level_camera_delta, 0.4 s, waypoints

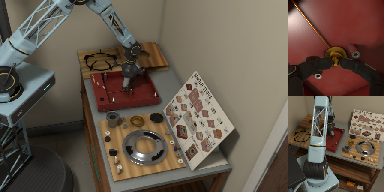R 10 1204 1461, 0 100 -1, 37 1 93, 15, tips 0 -20 158, 30 125 157, 0 18 161, -30 124 157. Base. Camera 1247, 5 65 75, 100 -8 0

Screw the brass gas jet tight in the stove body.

R500500500500501500485t500505496i500494506m500489494r500493506 B500500500
